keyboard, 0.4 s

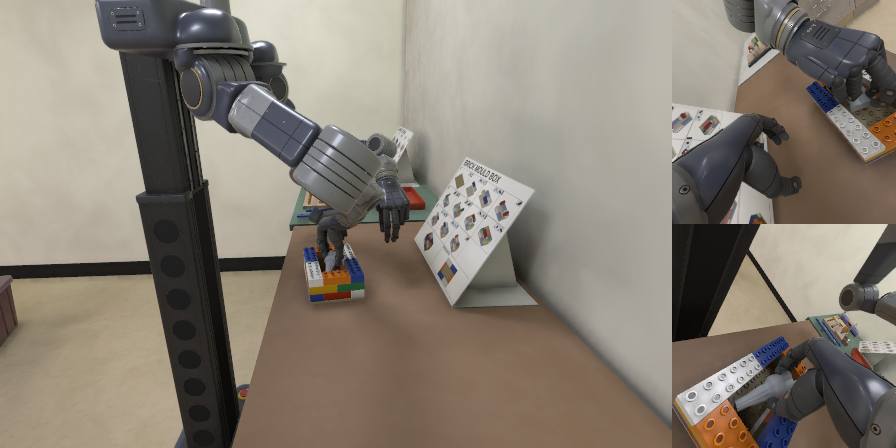R -25 391 909, -2 99 15, -53 -14 84, 40, tips 15 14 124, 24 61 125, 6 77 125, -10 43 56, -22 42 50. L 123 358 975, 0 100 0, -15 0 99, 59, tips 15 -10 124, 24 -83 125, 7 -84 125, -10 -40 66, -22 -39 59. Base. Camera 465, -1 32 95, 100 3 0

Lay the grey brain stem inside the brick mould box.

R> f32 x15 index 0 1 1
